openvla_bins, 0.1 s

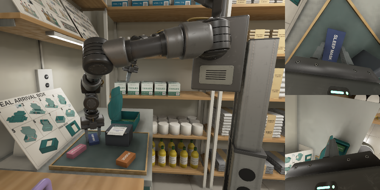R -115 -115 1151, -27 89 37, 91 10 41, 0. L -261 227 792, -6 95 31, 91 -7 41, 49. Base. Camera 396, 1 -98 -18

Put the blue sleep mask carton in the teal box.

128 128 128 128 128 128 0 128 118 126 128 128 128 101 128 128 128
